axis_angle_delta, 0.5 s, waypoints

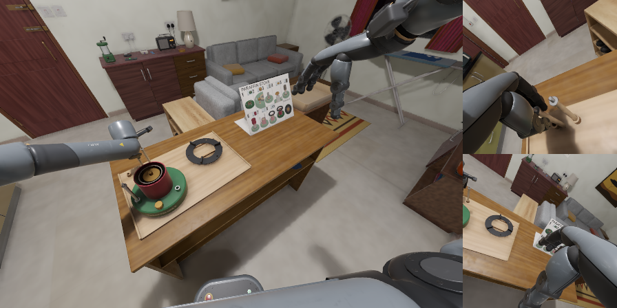R 439 -244 486, 0 0 -100, 97 25 0, 96, tips 17 -13 122, 29 106 123, 6 107 125, -18 107 121. L 681 380 124, 0 0 -100, -68 -73 0, 14, tips 17 -30 124, 24 -57 125, 6 -63 124, -13 -40 66. Camera 129 -10 660, 68 -8 -73, -12 -99 0

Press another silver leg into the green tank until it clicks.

right position: 0.0 0.0 0.0
left position: 0.0 0.0 0.0; gripper: 0.0; thumb: 0.0 -0.9 0.0; index: 0.0 0.6 0.0; middle: 0.0 0.9 0.0; ring: 0.0 0.0 0.0
